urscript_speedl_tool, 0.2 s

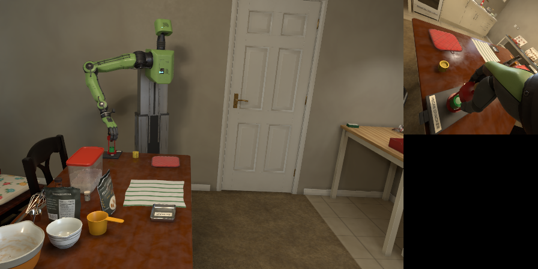R -563 640 2019, -2 100 -1, 70 0 -71, 51, tips 16 13 124, 21 78 125, 3 80 125, -12 76 121. Base. Camera 773, 2 28 96, 100 -6 0

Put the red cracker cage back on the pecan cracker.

speedl(in_tool([-0.007, 0.001, 0.002, 0.00, 0.09, 0.14]), a=5)
rq_move(158)
set_thumb([0.000, 0.000, 0.000])
set_index([0.000, 0.000, 0.000])
set_middle([0.000, 0.000, 0.000])
set_ring([0.000, 0.000, 0.000])
set_base([0.000, 0.000, 0.00])
